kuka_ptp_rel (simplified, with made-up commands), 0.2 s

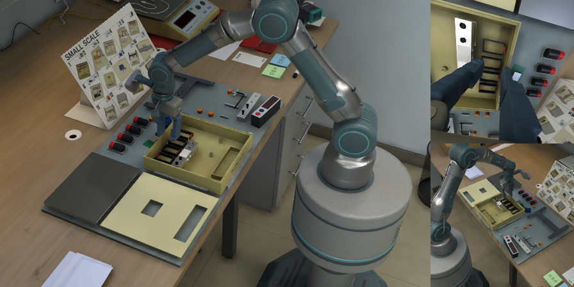R joints -13 33 97 -2 46 108, 604 123 108, 7 -1 -100, 100 -7 7, 36. Torso joints 69. Base. Camera -149 1273 1259, 33 -67 -66, -89 -45 1

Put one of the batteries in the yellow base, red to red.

PTP_REL {A1 2.69, A2 2.50, A3 -3.98, A4 2.80, A5 0.03, A6 -21.01}
